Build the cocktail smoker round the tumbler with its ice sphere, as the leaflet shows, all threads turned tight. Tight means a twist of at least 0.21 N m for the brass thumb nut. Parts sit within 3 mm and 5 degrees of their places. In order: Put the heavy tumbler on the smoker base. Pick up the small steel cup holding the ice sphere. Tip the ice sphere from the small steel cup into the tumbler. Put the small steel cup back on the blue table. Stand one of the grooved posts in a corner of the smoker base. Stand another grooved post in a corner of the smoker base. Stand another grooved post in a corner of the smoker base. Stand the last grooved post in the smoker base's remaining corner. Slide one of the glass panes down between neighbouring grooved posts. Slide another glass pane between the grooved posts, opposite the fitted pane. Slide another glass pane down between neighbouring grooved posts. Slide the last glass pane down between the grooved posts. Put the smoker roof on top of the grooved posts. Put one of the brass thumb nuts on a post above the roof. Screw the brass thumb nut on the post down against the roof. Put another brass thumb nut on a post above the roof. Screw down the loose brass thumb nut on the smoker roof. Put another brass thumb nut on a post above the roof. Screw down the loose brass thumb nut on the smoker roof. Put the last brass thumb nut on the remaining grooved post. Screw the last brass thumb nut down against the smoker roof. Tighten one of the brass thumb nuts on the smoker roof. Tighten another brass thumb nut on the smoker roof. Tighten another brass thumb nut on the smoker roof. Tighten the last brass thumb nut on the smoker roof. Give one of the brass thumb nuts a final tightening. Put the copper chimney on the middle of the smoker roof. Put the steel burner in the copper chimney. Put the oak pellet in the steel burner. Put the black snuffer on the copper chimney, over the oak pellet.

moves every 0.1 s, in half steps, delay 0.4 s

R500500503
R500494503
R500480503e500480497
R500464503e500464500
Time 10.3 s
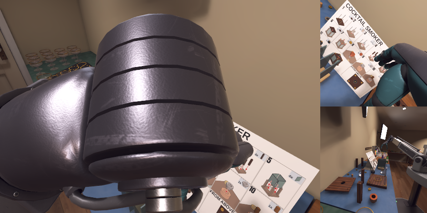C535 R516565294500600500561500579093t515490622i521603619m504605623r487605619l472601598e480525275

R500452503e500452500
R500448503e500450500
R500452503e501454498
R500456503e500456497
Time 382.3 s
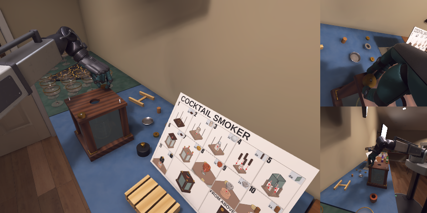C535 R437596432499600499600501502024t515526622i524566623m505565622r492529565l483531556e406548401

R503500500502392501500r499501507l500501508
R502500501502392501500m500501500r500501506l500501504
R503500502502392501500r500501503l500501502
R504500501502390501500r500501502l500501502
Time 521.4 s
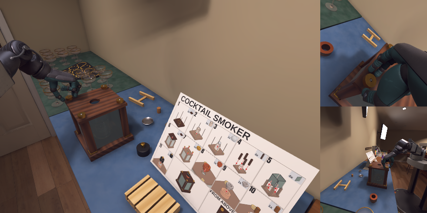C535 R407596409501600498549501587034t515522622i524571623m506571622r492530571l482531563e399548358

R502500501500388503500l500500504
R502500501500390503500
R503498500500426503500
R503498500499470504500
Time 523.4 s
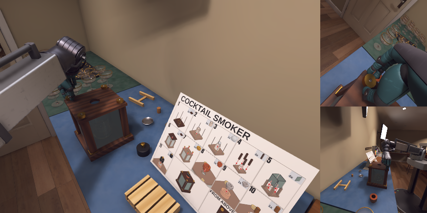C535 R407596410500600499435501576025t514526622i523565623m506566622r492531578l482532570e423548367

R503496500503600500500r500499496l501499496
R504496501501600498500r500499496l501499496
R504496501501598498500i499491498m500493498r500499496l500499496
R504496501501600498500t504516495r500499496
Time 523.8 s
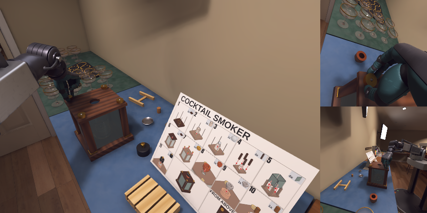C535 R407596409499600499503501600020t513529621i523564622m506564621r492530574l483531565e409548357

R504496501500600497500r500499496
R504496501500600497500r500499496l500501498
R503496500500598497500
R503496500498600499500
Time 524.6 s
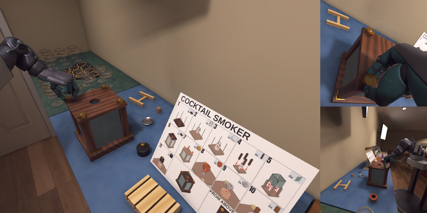C535 R407596409499600500600501508020t514529621i524564622m506564622r492528566l483531557e383548378

hold
hold
R503498500500500500500
hold
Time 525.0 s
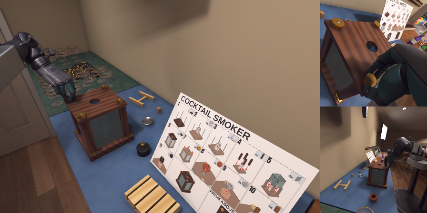C535 R407596409500600500592500461020t514529622i524564622m506563622r492528565l484531556e383547391

hold
R503498500
R503498500500498500500t502512497i499494499m500496499
R504496498500494500500t500504499i500498500m500499500r500500499
R506494499499480502500t500499500i500501500m500501500r500501500
R504496501499442502500r499500500
R504498501500408500500t500500499i500501500m500501500r500499500
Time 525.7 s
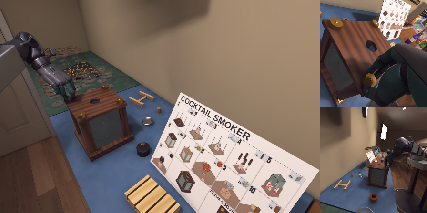C535 R407596409501600500592499461020t514529622i524564623m506563622r492528564l484531556e383548391

R503500500500394500500t500500499i500502500m500501500r500499500
R503500500502392501500t500498500i500504500m500503500r500500499
R502500501502390501500t500496500m500504500
R502500501502388501500
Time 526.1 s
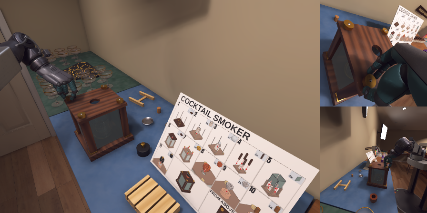C535 R408596409500600499600500500024t515526622i524565623m506565622r492528565l484531556e383547381

R500502500502388501500t500498500i500502500m500503500r500500503l499500502
R500502500502390501500i500502500m500503500r499502508l499500508
R502500501502392501500t500501500i500502500r499502508l499500506
R502500501502392504500r499502508l499501508
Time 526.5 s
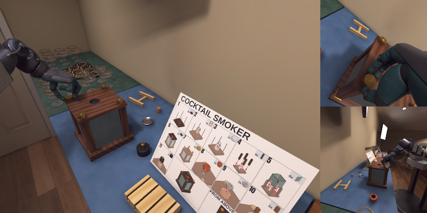C535 R408596410500600498568501574031t515523622i524569623m506568622r492528565l484531556e393548362

R502500501502390504500i500501500r500501503l500500504
R502500501500388503500m500501500r500501504l500501506
R502500501500390503500r500501503l500501505
R502500501499398504500l500500504
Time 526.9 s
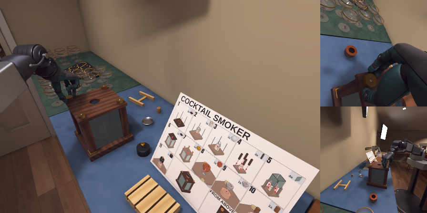C535 R407596410501600498493502600033t515523622i524571623m506571622r492530573l482531563e410548358

R503498500499438504500l500500502
Rl500500502
hold
hold
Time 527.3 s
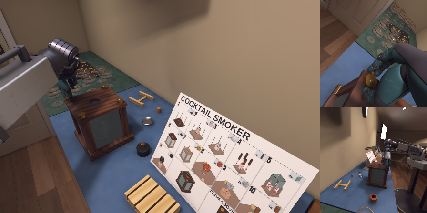C535 R407597410501600500424501565034t515523622i524572623m506572622r491531578l482532569e425548370

R502500501t500502500m500499500
R502500501500500500500t500505500i500496500m500496500
Ri500493500
Rt500504500i500497500
Rt500499500i500497500m500496500
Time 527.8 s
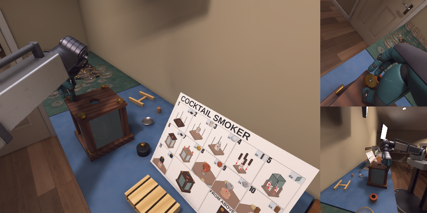C535 R407596410500600499418500558034t515523622i524572623m506572622r491531578l482532570e427548372

R503498500500508500500i500497500
R503500500500542500500m500496501
R503500500500576500500t501504499i500501500m500501500
R501498498500592500500t501512497i499498499m500498499r500499497l501500498
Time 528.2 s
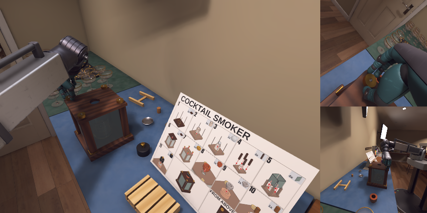C535 R407596410500600500418500558026t515526622i524567623m506568622r491531578l482532570e427548372

R503498500501600498500t502519495i499494498m500494497r500499496l501499496
R503498500503600500500t502519494i499492498m500492497l502499496
R503498500503598500500t504518494r500499496l502499496
R503498500501598498500r500499496l502500496
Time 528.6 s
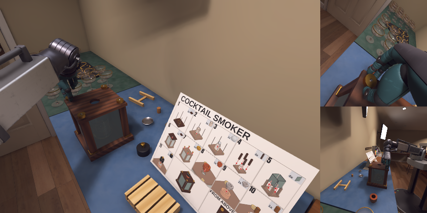C535 R407596410500600498453501588024t514527622i524565623m506565622r491531578l482532570e420548363

R503498500501600498500r500499496l501499496
R503498500501598498500t504517495r500499496l501499496
R503496500500598497500r500499496l500499496
R503496500500598497500
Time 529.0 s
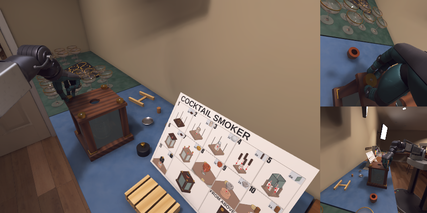C535 R407597409499600499526501597021t514529621i524565622m506564622r492530574l484531565e403548357

R504496501500600497500i498491498r500499496
R504496501500600497500r500499496l500501499
R503496500498598499500
R503496500500600500500
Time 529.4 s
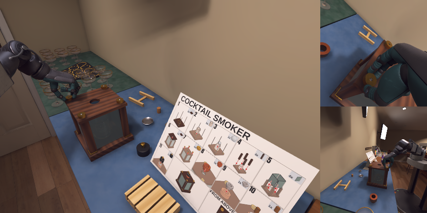C535 R407596409499600500583501556020t515529622i524565623m506565622r492529570l484530560e389548365

R503496500498594499500t502516494i499491498r500500497l500501499
R503496500498558499500
R506496499498520499500
hold
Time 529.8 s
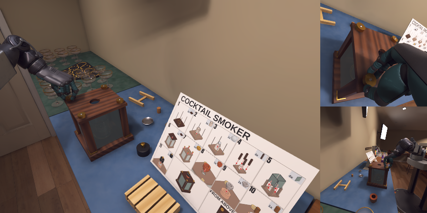C535 R407597409499600500599501486021t515529622i523565623m506564622r492528567l483530558e382548384

hold
R504496498499494502500t502513496i499494499m500495498r500501499
R503496500499482502500t501505499i500498500m500498500r500500499
R504496501500448500500t500499500i500501500m500501500r500500501
